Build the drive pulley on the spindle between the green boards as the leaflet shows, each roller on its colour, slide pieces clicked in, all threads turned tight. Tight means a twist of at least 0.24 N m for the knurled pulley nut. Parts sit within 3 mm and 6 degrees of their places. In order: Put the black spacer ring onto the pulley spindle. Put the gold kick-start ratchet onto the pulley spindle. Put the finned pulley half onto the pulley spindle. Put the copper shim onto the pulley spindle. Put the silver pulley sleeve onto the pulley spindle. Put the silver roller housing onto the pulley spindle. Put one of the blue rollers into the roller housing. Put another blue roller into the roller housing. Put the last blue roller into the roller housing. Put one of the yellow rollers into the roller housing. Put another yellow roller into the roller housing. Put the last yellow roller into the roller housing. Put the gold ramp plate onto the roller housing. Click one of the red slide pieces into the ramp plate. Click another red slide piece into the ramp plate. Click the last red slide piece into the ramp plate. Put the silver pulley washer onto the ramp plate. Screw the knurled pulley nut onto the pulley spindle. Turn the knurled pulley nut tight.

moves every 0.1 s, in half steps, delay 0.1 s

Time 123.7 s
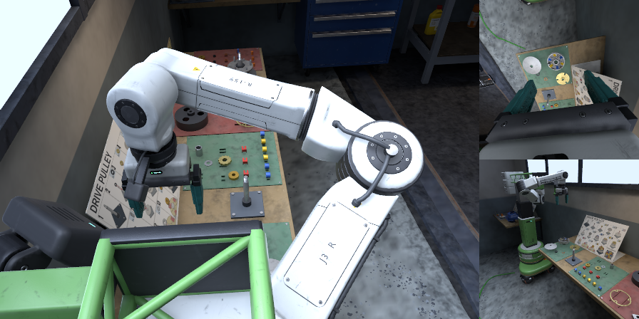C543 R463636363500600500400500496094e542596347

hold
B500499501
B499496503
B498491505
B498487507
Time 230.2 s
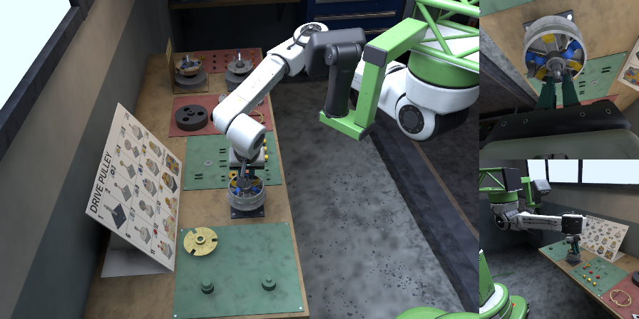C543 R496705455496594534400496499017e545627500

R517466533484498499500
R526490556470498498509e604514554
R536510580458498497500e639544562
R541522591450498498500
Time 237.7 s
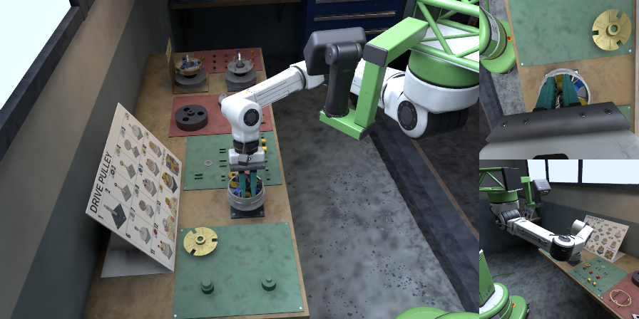C543 R497710438501594466401497490017e563650507

hold
hold
hold
hold
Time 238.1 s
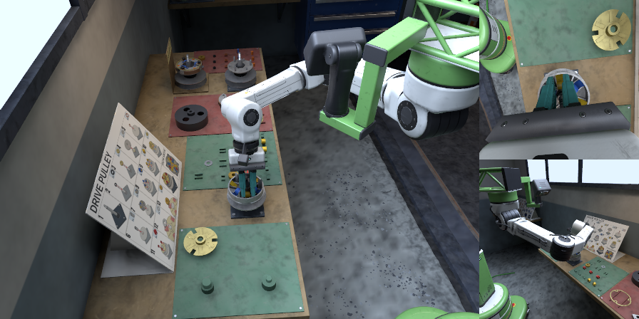C543 R497710438500594465401497490017e563650507

hold
R500484500
R500468502
R502448506502500500500
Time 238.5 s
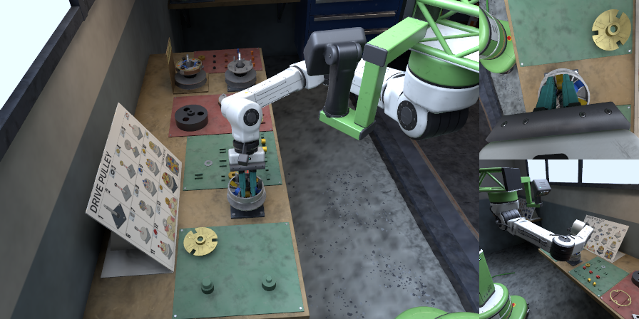C543 R497708438500594466401497490017e563648507

R505440516506500500500
R509446545514500501500
R518462577522502500500
R524480605530504502500
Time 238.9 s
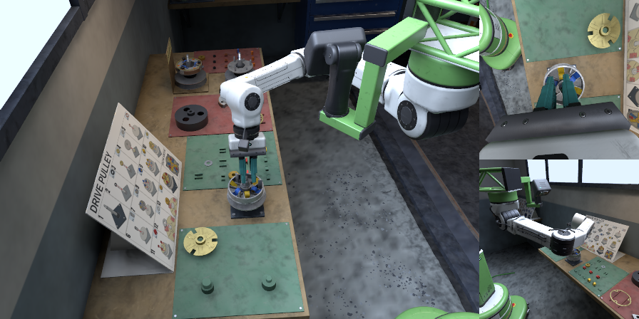C543 R498698442500596470401497490017e564641509

R527496618534504501509
R530504626536502501500
R530506626538502499500
R529510624538504499500
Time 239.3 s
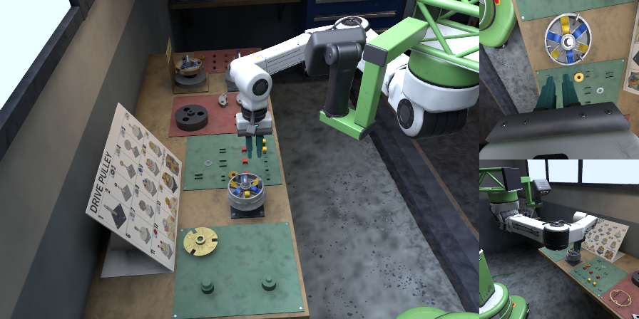C543 R504696470498600497400498492018e577627513

R527518620536504499500e536478505
R527530614534504499500
R524544603530504500500
R520560583526502500500
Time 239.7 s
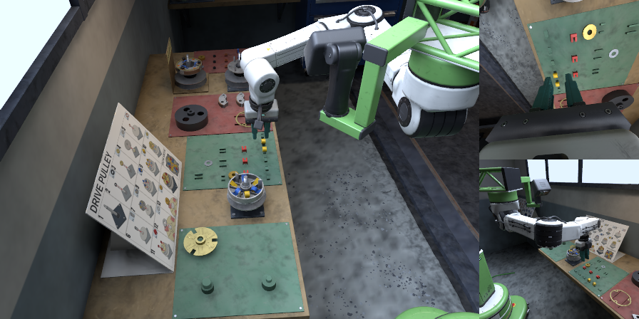C543 R508700492498598519400499495026e583624514

R515572561520502500500
R509574537512500501500
R503564518506500500500
R502546506
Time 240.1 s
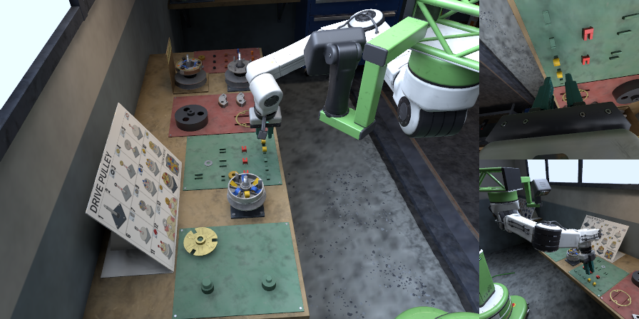C543 R512716507499594534400500496026e584630514

R500528500
R500512500
hold
hold
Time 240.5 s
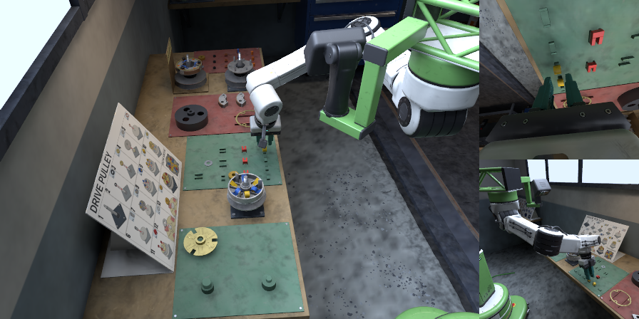C543 R512721507499594534400500496026e583633514

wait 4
R500510498
R502518498500500502482
R502520498
R502516498
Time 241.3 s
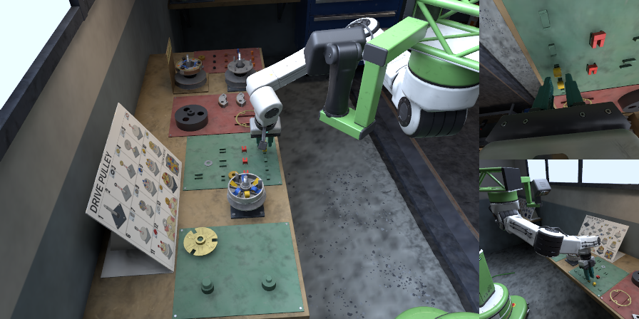C543 R512724507498594534400500496026e583635514

hold
R500502500
hold
hold
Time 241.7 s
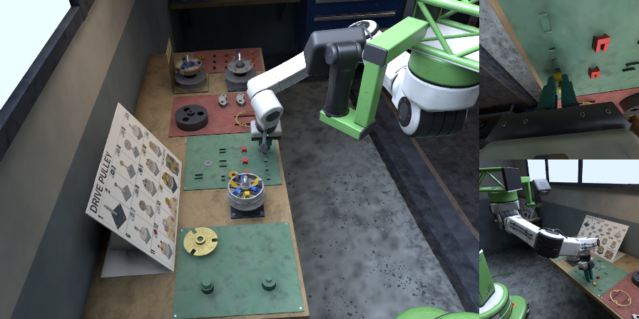C543 R512725506498594534400499496013e583635514

hold
hold
R498482498
R495462492500496500500
R485442467500482500500
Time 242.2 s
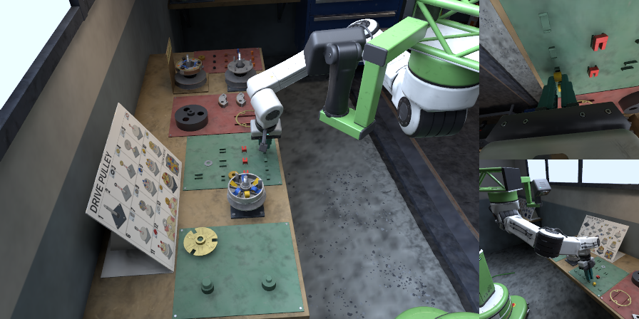C543 R512723506498594534400499496013e583635514

R473434436500466498500
R459434409500452498500
R454440395500444498500
R451444387502440498500
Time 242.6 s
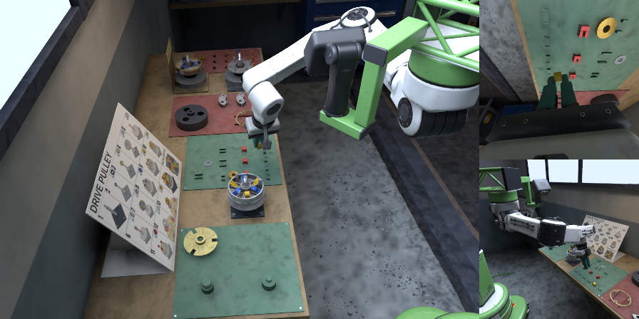C543 R505710491489594533405500469013e578625513

R451446385502438498500e434470479
R451448387500438498500e434474475
R454452389500440498500e438474475
R456464397502446500500e438486475
